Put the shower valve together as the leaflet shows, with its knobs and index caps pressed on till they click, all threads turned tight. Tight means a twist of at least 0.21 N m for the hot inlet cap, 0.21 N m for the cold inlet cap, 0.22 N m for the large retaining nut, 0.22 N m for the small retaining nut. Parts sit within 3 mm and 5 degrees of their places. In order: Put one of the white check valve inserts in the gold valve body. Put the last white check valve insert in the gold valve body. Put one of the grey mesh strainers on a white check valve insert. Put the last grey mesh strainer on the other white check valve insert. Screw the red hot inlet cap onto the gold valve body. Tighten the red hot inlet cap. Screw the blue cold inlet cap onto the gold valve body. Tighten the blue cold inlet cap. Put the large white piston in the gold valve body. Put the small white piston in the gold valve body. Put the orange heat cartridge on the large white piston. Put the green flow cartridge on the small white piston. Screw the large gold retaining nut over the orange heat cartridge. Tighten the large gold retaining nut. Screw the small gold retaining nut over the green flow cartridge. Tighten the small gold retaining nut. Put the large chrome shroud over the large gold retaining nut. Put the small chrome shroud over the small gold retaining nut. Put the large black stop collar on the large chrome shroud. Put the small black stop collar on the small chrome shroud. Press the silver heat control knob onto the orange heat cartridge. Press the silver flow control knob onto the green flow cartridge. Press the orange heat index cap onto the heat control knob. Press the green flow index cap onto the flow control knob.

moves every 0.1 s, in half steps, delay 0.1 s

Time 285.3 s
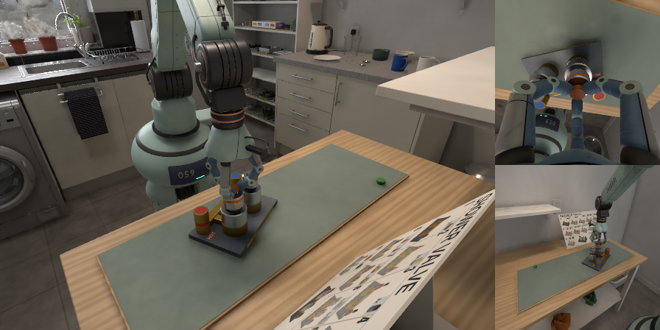C531 R493586371500600500407500465019t500483632i516509632m485508632e462477438

Rt500501500i498499499m502500500
Rt500499500i501501500m499501501
Rt500497499i503502500m497502500
Rt500495500i504503500m496503500
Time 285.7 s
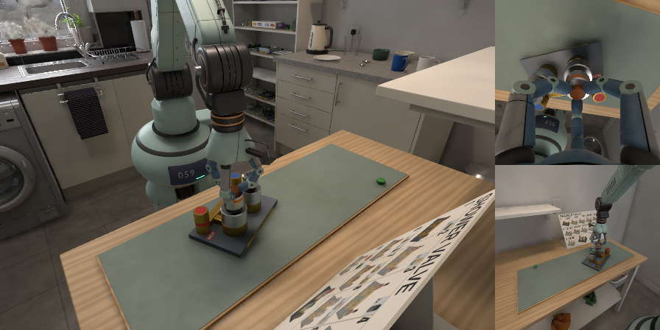C531 R493587371500600500407500465020t500482632i516509632m484508632e462477437

Rt500496500i503502500
Rm497502500
Rm498501500
hold
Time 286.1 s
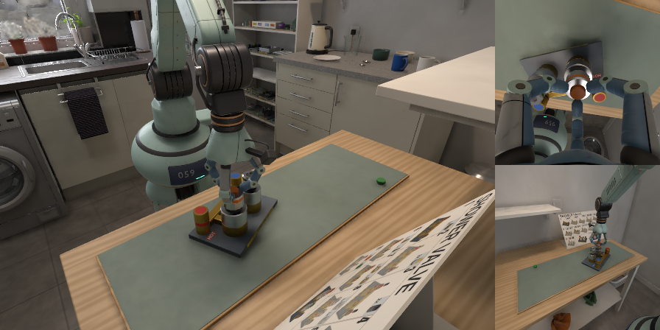C531 R493587371500600500407500465030t500477632i520511632m480511632e462477437

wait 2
R501486498
R499474497t500505501i496498501m504498501
R498480499
hold
